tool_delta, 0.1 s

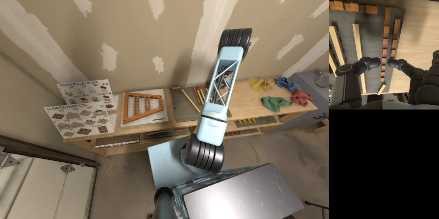R 552 842 791, 9 100 1, 98 -9 15, 15, tips 0 -21 158, 30 124 157, 0 18 160, -30 125 157. Base. Head -16 57. Camera 929, 0 84 54, 100 0 0

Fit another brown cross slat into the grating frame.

R501507526499501500501t500500500i500500500m500500500r500500500
